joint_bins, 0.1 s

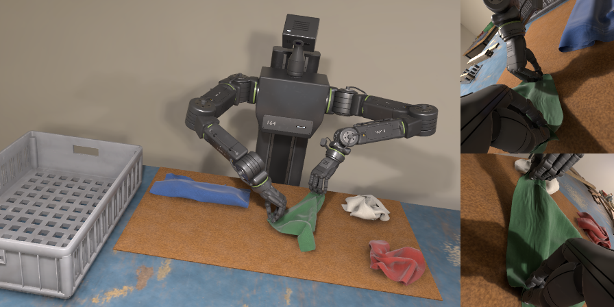R joints 86 25 -101 73 121 -53 -57, 555 -20 13, 0 0 -100, -3 100 0, 0, tips 12 29 106, 18 41 105, 3 40 106, -11 38 103, -23 40 91. L joints 102 56 -110 131 62 -49 46, 439 113 72, 0 0 -100, -77 64 0, 0, tips 16 -39 103, 19 -50 105, 5 -40 106, -10 -38 102, -23 -40 92. Torso joints 623. Base. Camera 1856 -92 807, -91 -6 -41, -11 99 10

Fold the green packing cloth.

131 129 127 131 127 129 132 1 128 133 126 128 125 127 128 127 127 128 128 128 128 128 128 129 128 128 127 131 128 126 0 128 128 128 128 128 128 128 128 128 128 128 128 128 128 128 128 128 128 128
